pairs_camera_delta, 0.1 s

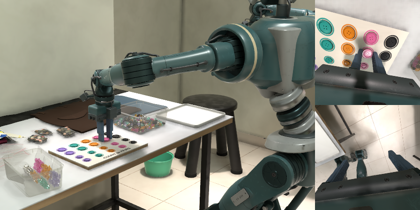R 416 -203 2024, -1 96 28, 78 -17 60, 110. L -181 110 1638, -1 96 29, 66 -21 72, 27. Base. Camera 602, 1 -96 -29

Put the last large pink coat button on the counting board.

R: position x=+0 y=+0 z=+0 | L: position x=+0 y=+2 z=+0 rotation rx=+0.1 ry=-0.1 rz=+0.1 grip=+14 | base forward=+0 left=+0 turn_left=+0.0
